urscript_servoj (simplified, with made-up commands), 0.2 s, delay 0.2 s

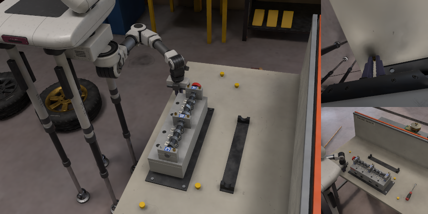R joints -96 86 95 138 96 90 49, 530 144 839, 0 0 -100, 100 -1 0, 9. Torso joints 616. Base. Camera 1005 -1088 1997, -32 66 -68, 93 34 -11
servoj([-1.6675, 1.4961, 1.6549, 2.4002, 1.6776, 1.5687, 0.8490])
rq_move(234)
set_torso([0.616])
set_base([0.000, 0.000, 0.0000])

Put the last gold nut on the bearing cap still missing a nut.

servoj([-1.6470, 1.5747, 1.4551, 2.4054, 1.4778, 1.6445, 0.7702])
rq_move(255)
set_torso([0.614])
